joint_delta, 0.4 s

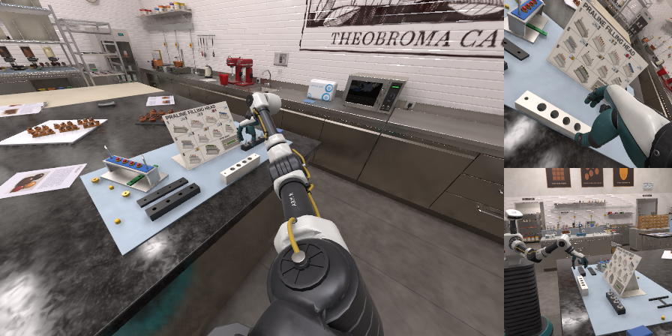R joints 56 61 56 52 -86 -21, 459 -705 191, 1 0 -100, 98 -17 1, 63, tips 15 8 125, 24 86 126, 6 86 126, -10 40 66, -21 39 59. Torso joints 346. Base. Head -58 34. Camera 56 -82 564, 41 -70 -58, -85 -53 3

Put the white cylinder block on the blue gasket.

R466503516519517512501t500500500i500500500m500500500l500500499 B500500500
